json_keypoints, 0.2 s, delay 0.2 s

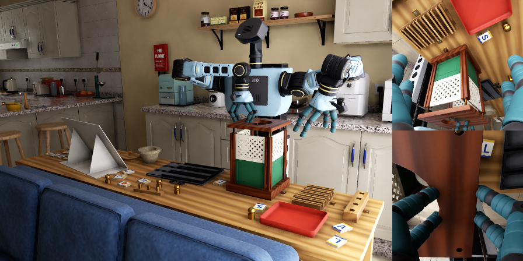R 303 70 292, -1 2 -100, 1 -100 -2, 38, tips 19 -27 130, 19 27 130, -19 27 130, -19 -27 130. L 462 434 321, -17 -30 -94, 88 -48 0, 112, tips 18 66 131, 19 -66 131, -19 -66 131, -19 66 131. Base. Camera 1605 786 556, -78 -59 -20, -60 80 -2
{"right": {"points": [304.9, 67.3, 412.0, 303.1, 98.8, 292.7, 303.5, 41.3, 291.4], "thumb": [18.7, -26.8, 129.8], "index": [18.6, 27.0, 130.1], "middle": [-18.6, 27.1, 130.2], "ring": [-18.6, -26.8, 130.4]}, "left": {"points": [482.2, 469.5, 433.2, 519.7, 401.9, 320.3, 404.3, 465.4, 320.7], "thumb": [18.5, 65.9, 131.0], "index": [18.6, -66.3, 130.9], "middle": [-18.6, -65.9, 131.1], "ring": [-18.6, 66.0, 131.1]}, "base": [0.0, 0.0, 0.000]}

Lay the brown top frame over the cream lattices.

{"right": {"points": [305.1, 66.6, 403.5, 304.3, 91.6, 284.2, 304.6, 48.9, 282.9], "thumb": [18.7, -1.9, 120.4], "index": [18.6, -11.4, 111.8], "middle": [-18.6, -11.2, 111.9], "ring": [-18.6, 11.0, 112.4]}, "left": {"points": [482.1, 469.6, 433.2, 519.7, 402.0, 320.2, 404.3, 465.5, 320.6], "thumb": [18.5, 65.0, 131.0], "index": [18.6, -66.0, 130.9], "middle": [-18.6, -65.7, 131.0], "ring": [-18.6, 65.9, 131.1]}}
